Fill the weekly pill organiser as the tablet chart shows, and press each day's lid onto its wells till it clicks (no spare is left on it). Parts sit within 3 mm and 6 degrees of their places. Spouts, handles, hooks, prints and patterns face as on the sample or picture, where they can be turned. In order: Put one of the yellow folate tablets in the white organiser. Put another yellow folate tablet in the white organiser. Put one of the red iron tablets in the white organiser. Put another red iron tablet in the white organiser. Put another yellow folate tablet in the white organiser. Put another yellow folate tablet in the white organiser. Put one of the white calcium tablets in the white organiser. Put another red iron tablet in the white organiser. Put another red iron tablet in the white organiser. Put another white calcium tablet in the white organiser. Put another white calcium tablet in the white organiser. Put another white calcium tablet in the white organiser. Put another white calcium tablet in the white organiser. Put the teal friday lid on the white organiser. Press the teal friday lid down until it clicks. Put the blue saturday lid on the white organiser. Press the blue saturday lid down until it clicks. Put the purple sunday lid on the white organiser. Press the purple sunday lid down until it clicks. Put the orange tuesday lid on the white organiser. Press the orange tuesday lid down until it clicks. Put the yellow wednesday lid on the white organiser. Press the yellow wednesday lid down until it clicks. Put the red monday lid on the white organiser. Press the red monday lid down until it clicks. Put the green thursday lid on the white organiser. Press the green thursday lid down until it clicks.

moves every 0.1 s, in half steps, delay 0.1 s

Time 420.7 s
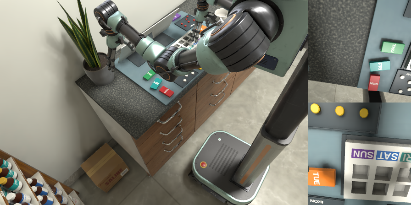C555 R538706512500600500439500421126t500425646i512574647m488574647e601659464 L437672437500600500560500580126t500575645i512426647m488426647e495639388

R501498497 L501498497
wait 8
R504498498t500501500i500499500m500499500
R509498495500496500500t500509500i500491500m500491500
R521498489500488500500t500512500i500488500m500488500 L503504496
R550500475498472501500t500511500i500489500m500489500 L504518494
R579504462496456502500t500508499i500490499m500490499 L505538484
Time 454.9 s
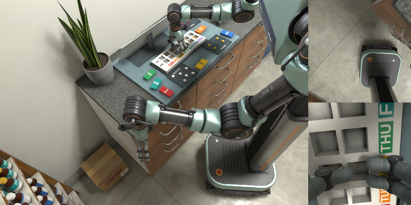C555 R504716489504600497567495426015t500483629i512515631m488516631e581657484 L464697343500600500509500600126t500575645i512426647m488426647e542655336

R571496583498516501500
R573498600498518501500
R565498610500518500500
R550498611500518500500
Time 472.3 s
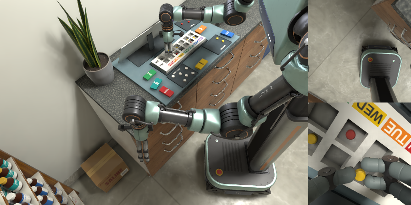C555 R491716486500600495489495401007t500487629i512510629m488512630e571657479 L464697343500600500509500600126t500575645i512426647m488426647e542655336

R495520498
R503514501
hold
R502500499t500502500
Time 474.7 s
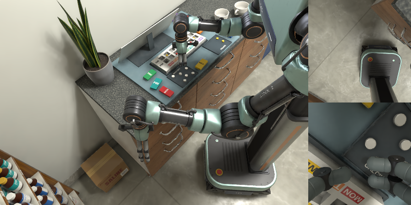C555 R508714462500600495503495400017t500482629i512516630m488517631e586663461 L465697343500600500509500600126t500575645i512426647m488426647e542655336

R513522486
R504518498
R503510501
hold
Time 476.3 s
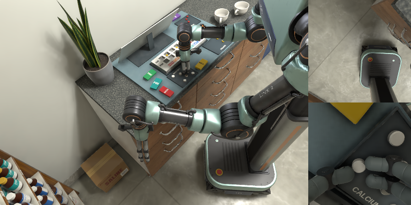C555 R511724459500600495505495400011t500486630i512514631m488513631e590663455 L464697343500600500509500600126t500575645i512426647m488426647e542655336

Rt500501498i500498498m500500499
Rt500502498i500497498m500499499
hold
R502492499
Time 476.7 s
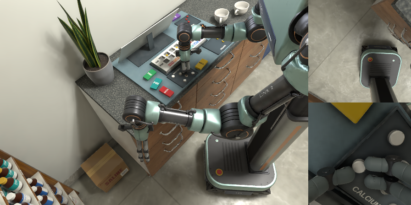C555 R511724459500600495505495400010t500486629i512513630m488512630e590663455 L464697343500600500509500600126t500575645i512426647m488426647e542655336

R503484501
R503466501
R504456507
R506458526
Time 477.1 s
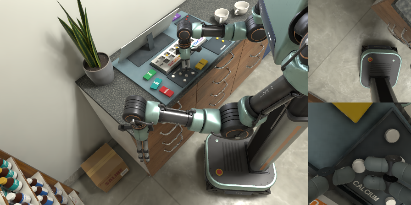C555 R511719459500600495505495400009t500486629i512513630m488512630e590663455 L464697343500600500509500600126t500575645i512426647m488426647e542655336

R513472552
R518484588
R522494614
R526498630
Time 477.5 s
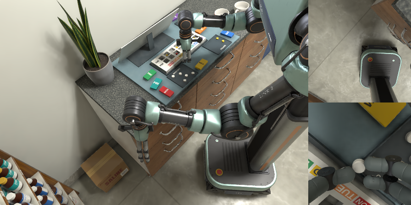C555 R513714472500600496505496400009t500486629i512513630m488512630e592662468 L464697343500600500509500600126t500575645i512426647m488426647e542655336

R528500634
R527498632
R525498629
R525496624
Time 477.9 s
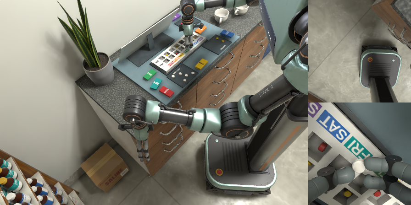C555 R518714499500600495505495400009t500486629i512513630m488512630e597649498 L464697343500600500509500600126t500575645i512426647m488426647e542655336

R524498618
R519504589
R513510556
R507516528
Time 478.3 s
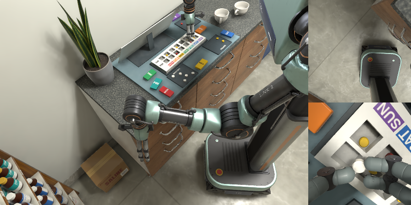C555 R522715521500600495505495400009t500486629i512513630m488511630e598634514 L464697343500600500509500600126t500575645i512426647m488426647e542655336

R504520507
R501516497
R501508497
hold
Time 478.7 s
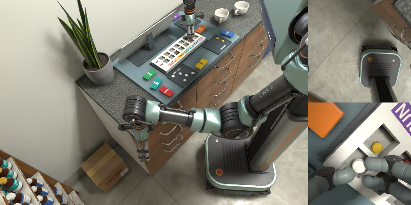C555 R523719523500600495505495400009t500486629i512513630m488511630e597636512 L464697343500600500509500600126t500575645i512426647m488426647e542655336

hold
hold
hold
hold
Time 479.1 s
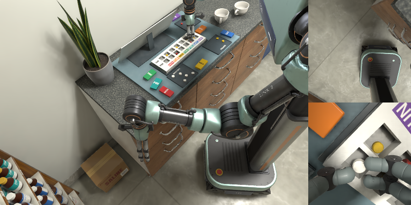C555 R523719523500600495505495400009t500486629i512513631m488511630e597636512 L464697343500600500509500600126t500575645i512426647m488426647e542655336

R502498495
hold
hold
hold
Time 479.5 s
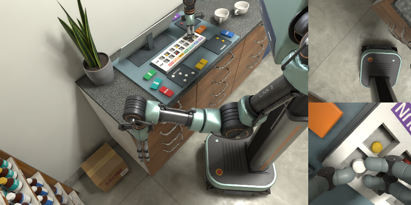C555 R523719523500600495505495400009t500486629i512513631m488511630e597636512 L464697343500600500509500600126t500575645i512426647m488426647e542655336

R504498500
hold
R504498500
Rt500501500i500498499
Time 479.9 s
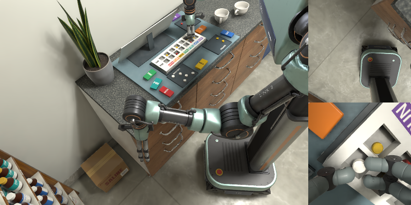C555 R523719523500600495505495400009t500486629i512513631m488511630e597636512 L464697343500600500509500600126t500575645i512426647m488426647e542655336

R503498501498498501500i500499500
R502498499498496501500t500499500i500501500m500501500
R502498499500496500500t500497500i500502500m500503500
Rt500499500i500501500m500501500
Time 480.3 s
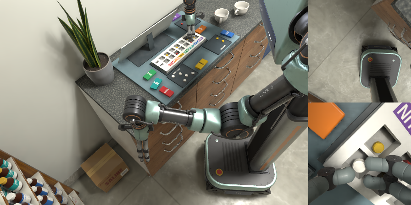C555 R523719523500600494507494400010t500486629i512514631m488512630e598635513 L464697343500600500509500600126t500575645i512426647m488426647e542655336

R502492499t500498500i500501500m500501500
R502486499m500501500
R503478505500504500500
R503474519500508500500t500499501m500502501
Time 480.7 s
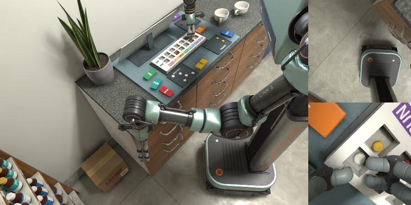C555 R523718524500600495507495400013t500484629i512515631m488514630e598635513 L464697343500600500509500600126t500575645i512426647m488426647e542655336

R503478550500522500500
R502488584500534500500
R501494612500546500500
R500496623500552500500
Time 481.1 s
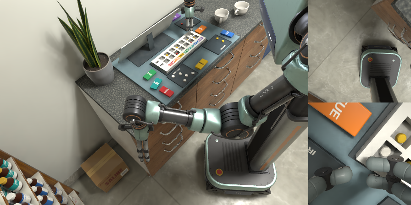C555 R523715536499600495489494401015t500483629i512515631m488515631e596629518 L464697343500600500509500600126t500575645i512426647m488426647e542655336

R503498615500550500500
R502502591500540500500
R501510555500526500500
R502516526
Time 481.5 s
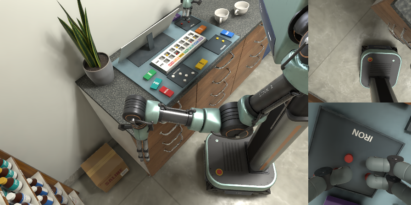C555 R523716560498600494456493410015t500483630i512515631m488515631e584629518 L464697343500600500509500600126t500575645i512426647m488426647e542655336

R504516507503504501500
R502510499
R502504499
R501500497
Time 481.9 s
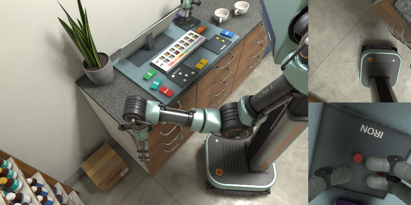C555 R523718561497600494455494411015t500483630i512515631m488515631e583631517 L464697343500600500509500600126t500575645i512426647m488426647e542655336

hold
hold
R504500498
R504506498502500499500
R503516496
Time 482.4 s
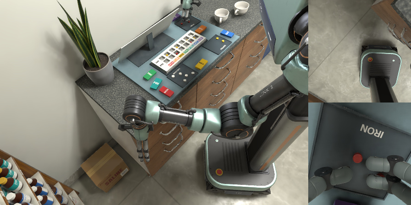C555 R523719561497600495455494411015t500483630i512515631m488515631e582631517 L464697343500600500509500600126t500575645i512426647m488426647e542655336

R503524496
R504520498
R501510497t500505500i500496500m500496500
Rt500506500i500495500m500495500
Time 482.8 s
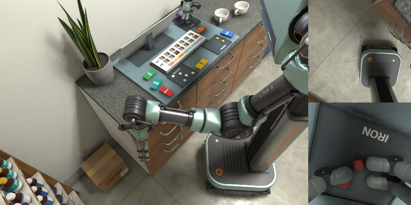C555 R523723561498600495455495411015t500483630i512515631m488515631e580633515 L464697343500600500509500600126t500575645i512426647m488426647e542655336

Rt500503500i500498500m500498500
Rt500501499i500499499m500499499
Rt500501498i500498498m500499499
Rt500502498
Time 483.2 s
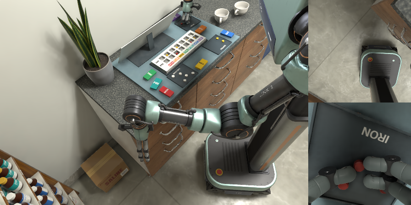C555 R523724561498600495455495411008t500487630i512512631m488512630e579634514 L464697343500600500509500600126t500575645i512426647m488426647e542655336

R502496499t500502499i500498499
R502490499
R504482498i500498500m500499500
R504466495
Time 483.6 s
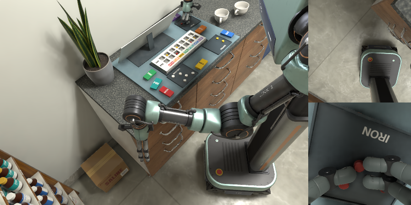C555 R523723561498600495455495411007t500487629i512512630m488511630e579634515 L464697343500600500509500600126t500575645i512426647m488426647e542655336

R506454490500504500500
R514456470500510500500
R522468442500518500500i500497499
R523484409500530500500
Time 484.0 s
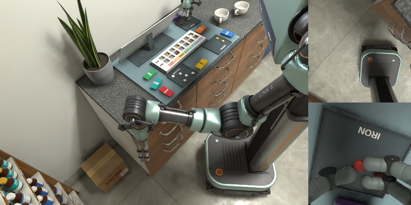C555 R524716559498600496452495412006t500488629i512512631m488510630e587629519 L464697343500600500509500600126t500575645i512426647m488426647e542655336

R517492384499538498500t500502499
R499498375499544498500m500499500
R479498376498546501500
R459498384498548501500
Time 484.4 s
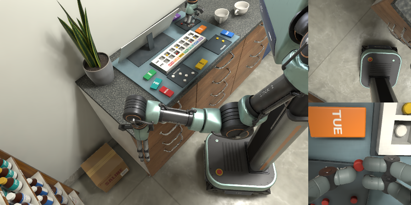C555 R527714538498600497432496427006t500488629i512512631m488510630e599624521 L465697343500600500509500600126t500575645i512426647m488426647e542655336

R445498391498546501500
R433498408500542500500
R435502430500532500500
R452512455500522500500
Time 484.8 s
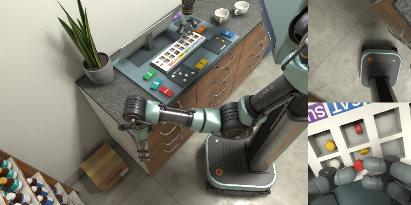C555 R516715516496600498412496452006t500488629i512512631m488509630e596639510 L464697343500600500509500600126t500575645i512426647m488426647e542655336

R475520477
R492520493500504500500
R501514497
R504508500
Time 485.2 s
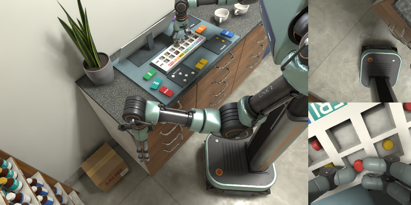C555 R509718510496600498408496461006t500488629i512512631m488509630e589648500 L464697343500600500509500600126t500575645i512426647m488426647e542655336

hold
hold
hold
hold
